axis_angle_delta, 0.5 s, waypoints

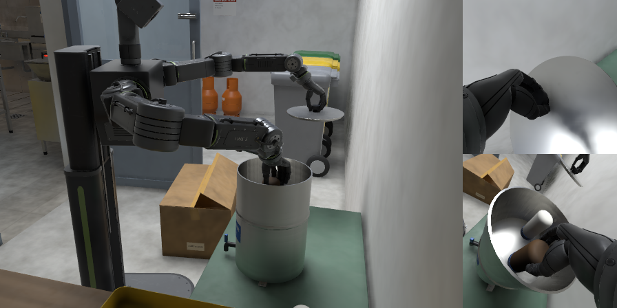R 478 -230 295, -1 -3 -100, 47 88 -3, 44, tips 14 12 105, 18 69 105, 3 68 106, -11 61 102, -23 62 92. L 705 288 387, 0 0 -100, -97 26 0, 18, tips 12 -23 104, 18 -55 105, 3 -53 105, -10 -49 102, -23 -51 92. Base. Camera 346 -1242 772, 2 94 -35, 100 -1 1

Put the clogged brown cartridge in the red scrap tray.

right position: 0.1 0.1 0.4; rotation: 0.04 0.01 1.00 43.0; gripper: 2.9; thumb: -0.2 2.1 -0.4; index: 0.0 -1.5 -0.2; middle: 0.0 -1.0 -0.2; ring: 0.0 0.0 0.0; little: 0.0 0.0 0.0
left position: 0.0 0.0 0.1; gripper: 0.3; thumb: 0.2 -1.5 -0.4; index: -0.1 1.2 -0.3; middle: 0.0 0.2 -0.1; ring: 0.0 0.0 0.0
base: 0.0 0.0 0.0
